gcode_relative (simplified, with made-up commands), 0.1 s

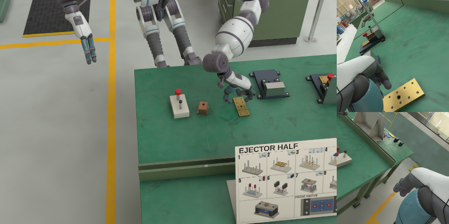R 540 -605 264, 0 0 -100, 100 0 0, 119, tips 21 -14 152, 30 130 154, 6 130 155. L 893 -31 37, 0 0 -100, -25 -97 0, 36, tips 22 -19 141, 23 -97 143, 9 -54 93. Base. Camera 1981 -801 1326, -65 25 -72, 39 92 -2

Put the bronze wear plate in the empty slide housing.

T2 G91 G1 X2.1 Y2.9 Z-2.0 A0.0 B-0.1 C-0.3 S36.8
